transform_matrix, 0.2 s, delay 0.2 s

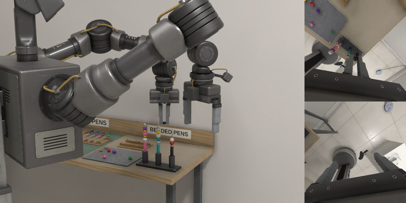R 428 -347 278, 0 0 -100, 0 -100 0, 110. L 602 57 177, 0 0 -100, 80 -59 0, 13. Camera -478 -1349 640, 58 79 -21, 81 -59 -1
right matrix: 1.000 0.000 -0.001 0.428 0.000 -1.000 -0.001 -0.347 -0.001 0.001 -1.000 0.278; gripper: 0.110
left matrix: 0.595 0.804 -0.003 0.602 0.804 -0.595 0.000 0.057 -0.002 -0.003 -1.000 0.177; gripper: 0.013

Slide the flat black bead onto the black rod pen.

right matrix: 1.000 -0.001 -0.001 0.428 -0.001 -1.000 0.000 -0.346 -0.001 0.000 -1.000 0.278
left matrix: 0.595 0.804 0.001 0.594 0.804 -0.595 0.001 -0.001 0.001 0.001 -1.000 0.193; gripper: 0.010
